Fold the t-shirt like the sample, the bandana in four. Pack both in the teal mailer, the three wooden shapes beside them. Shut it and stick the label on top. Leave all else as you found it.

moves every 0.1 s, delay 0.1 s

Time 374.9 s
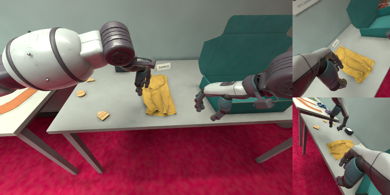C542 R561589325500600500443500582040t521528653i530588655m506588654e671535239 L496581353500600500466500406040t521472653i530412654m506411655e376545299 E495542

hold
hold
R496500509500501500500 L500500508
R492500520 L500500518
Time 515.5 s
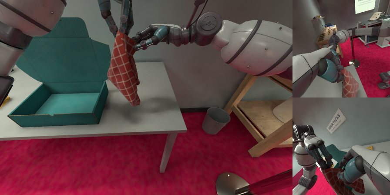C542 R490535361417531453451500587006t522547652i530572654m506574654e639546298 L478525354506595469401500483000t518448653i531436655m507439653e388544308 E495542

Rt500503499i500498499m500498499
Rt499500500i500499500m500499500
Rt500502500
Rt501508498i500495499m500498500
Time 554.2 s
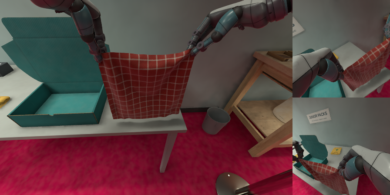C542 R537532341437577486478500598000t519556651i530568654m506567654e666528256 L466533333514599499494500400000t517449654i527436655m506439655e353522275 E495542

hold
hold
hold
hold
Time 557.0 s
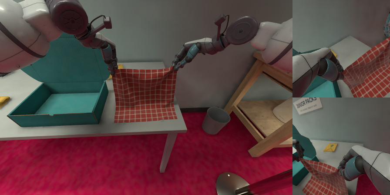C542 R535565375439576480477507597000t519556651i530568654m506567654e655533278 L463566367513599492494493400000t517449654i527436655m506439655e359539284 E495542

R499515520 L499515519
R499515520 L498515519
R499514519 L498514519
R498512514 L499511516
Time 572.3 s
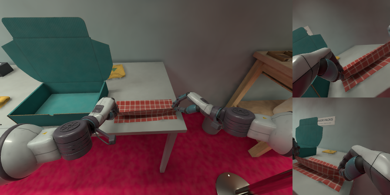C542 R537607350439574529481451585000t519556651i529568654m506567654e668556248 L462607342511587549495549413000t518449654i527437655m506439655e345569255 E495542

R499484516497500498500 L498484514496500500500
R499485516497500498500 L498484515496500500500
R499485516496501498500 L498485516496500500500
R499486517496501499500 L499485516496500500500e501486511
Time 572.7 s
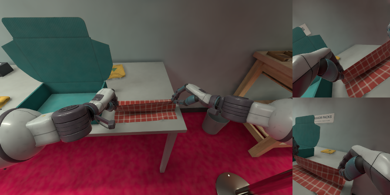C542 R537601356441576526480455587000t519556651i529568654m506567654e667554252 L461602347511589544495545411000t518449654i527437655m506439655e345565258 E495542

R499485517496500499500i500483493e496488515 L499485516496500500500
R499486517495500499500 L499485516495500500500
R499485517495500499500 L498486517495500500500
R499487517495500499500 L498487517496501501500
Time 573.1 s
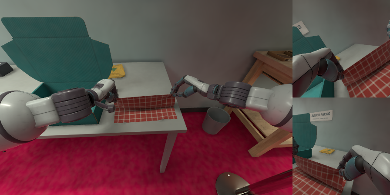C542 R536595364442579520480462590000t520556651i532567654m506567654e664549260 L461595355511592537495538408000t518449654i527437655m506439655e347559264 E495542

R499486517496500499500i497483493 L498487517496501501500
R499486517496500498500 L499486517496500500500
R499486517496500498500t504521491 L499486517496499500500
R498486517496500499500 L498487517496500500500
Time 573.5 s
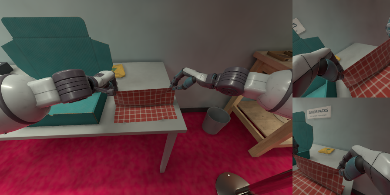C542 R536589370444581515479468592000t520556651i530567654m506566653e662546266 L460590361511594531495532405000t517449654i527437655m506439655e349555269 E495542

R499490514496500499500 L498490514496500500500
R499493510 L498493510e503491506
R500496505499501500500 L500496505499500500500
Rm501493496
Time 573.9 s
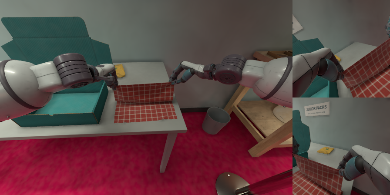C542 R535586375445582512478472594000t520556651i530567654m506566654e660544270 L460586366510596527495528404000t517449654i527437655m506439655e351553271 E495542

R501500500500500500500 L500500499
R501500500
hold
hold
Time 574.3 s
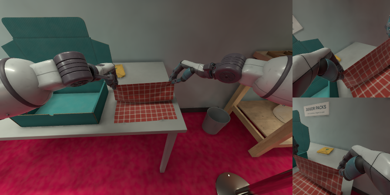C542 R535585376445582512478472594000t520556651i530567654m506567654e660544270 L460586367511596527495528404000t517449654i527437655m506439655e350552271 E495542

hold
L500500500
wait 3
R500503497501500500500 L500504497501500500500
R501507493502500500500 L500508493502500500500
R501512488503500501500 L501512488503500500500
R502514486504500501500 L501514485504500500500
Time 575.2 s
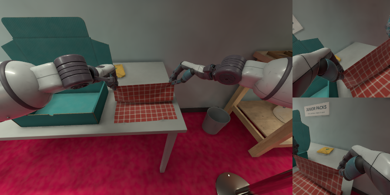C542 R536587374444582513478471593000t520556651i530567654m506567654e661545268 L460588365510595529495530405000t517449654i527437655m506439655e350554269 E495542

R502516485504500501500 L501516484504500500500
R502516485504500501500 L501517485504500500500
R502517485505500501500 L501516485505500500500
R501517485506500502500 L501516484506500500500
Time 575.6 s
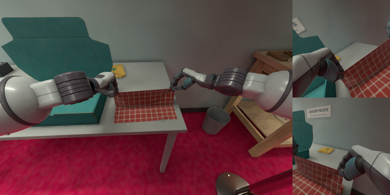C542 R536594368443580518479465591000t520556651i530567654m506567654e663549262 L461595359511593535495535407000t517449654i527437655m506439655e348560265 E495542

R502516485506500502500 L501516484506500499500e495511487
R502516484506500501500 L501516484506500499500e495510487
R502516484506500501500 L501517484506500500500
R501516485506500502500 L501517484506500500500
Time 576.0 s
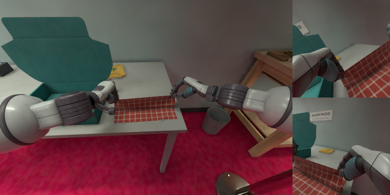C542 R537600362442577525480457588000t519556651i530567654m506567654e665554256 L461601352511590543495543410000t518449654i527437655m506439655e346564260 E495542

R502517486507500502500 L500518485507500500500
R501517486508500502500e503512486 L500518486508500500500
R501517485509500502500e502513486 L501519486509500499500
R501516486509500502500e501514487 L501518486510500499500
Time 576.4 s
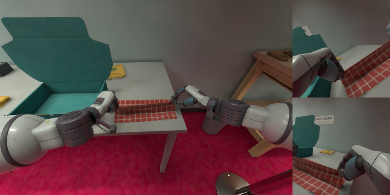C542 R537607356440573533481447583000t519556651i530567654m506567653e666560250 L461608347511585552495552415000t518449654i527437655m506439655e345571254 E495542

R501515489508500502500e501513489 L501515488508500500500
R501510493506500502500e500511492 L500510492506500500500
R500506497 L500505497504500500500
R500503499501500500500
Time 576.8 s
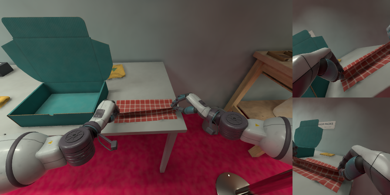C542 R538612352438568540483439577000t519555651i530567654m506566653e667564246 L462613342512579560496561421000t518449654i527437655m506439655e345576250 E495542

R500500501501500500500
hold
hold
hold
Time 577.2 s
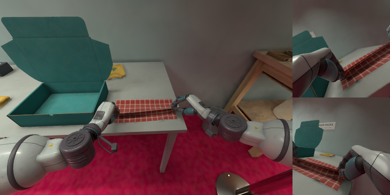C542 R537612352438568540483438577000t519555651i530567654m506566653e666564246 L462613343512578561496562421000t518449654i527437655m506439655e345576250 E495542

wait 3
R500495501499500500500 L500496502499500500500
R500489503 L500490503
R499483506498500499500 L500484506498500500500
R499480508497500499500 L500481508498500500500e499486509
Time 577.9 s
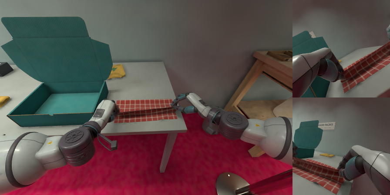C542 R537608353439568539483440578000t519555651i530567654m506566653e667562247 L462609344512579560496560420000t518449654i527437655m506439655e345575251 E495542

R498478510497500499500 L500479510497500500500
R499479511497500500500 L500479511497500500500
R498480512497500500500 L500480512497500500500
R499480514497500499500 L500481513497500500500
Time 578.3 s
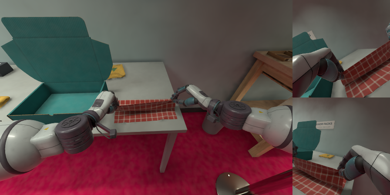C542 R537600358439570536482443580000t519556651i530567654m506566653e666557251 L462601348512582556496557418000t518449654i527437655m506439655e345569255 E495542

R498481515497500499500 L500482514497500500500
R499482516497500499500 L499482514497501500500
R499484516e497487513 L499482515e501486509
R499483517498500499500e496487514 L498483516498500500500
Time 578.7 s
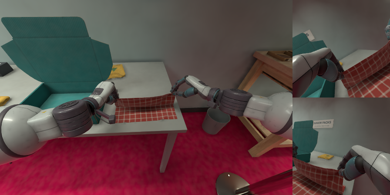C542 R536592364440572533481447582000t519556651i530567654m506566653e665553256 L462594354512584553495554416000t518449654i527437655m506439655e346564259 E495542

R499484518497500499500e496489514 L498484516498500500500
R499486519497500500500e495491514 L498484517497500500500
R498487519498500500500e495489515 L499486518497500500500
R498487521498500499500e494489516 L499486520498500500500
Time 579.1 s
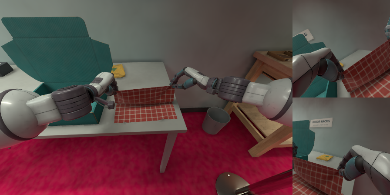C542 R535586372440574531481450584000t519556651i530567654m506566653e663548262 L461588361512586550495550414000t518449654i527437655m506439655e347560264 E495542

R498491522497500499500e493491517 L498490520497500500500
R498493523497500499500e493491517 L498492521
R499498523e492494517 L498496522498500500500
R498499523 L498499522
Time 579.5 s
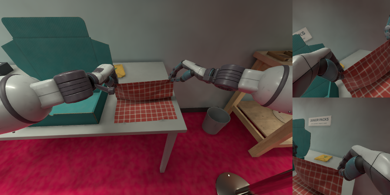C542 R535584380441576528480453586000t519556651i530567654m506566653e661545268 L460585369512588547495548412000t518449654i527437655m506439655e349557267 E495542

R498500523 L498500522
R498501523 L498502522
R499502523 L498502522
R499504523 L498503522
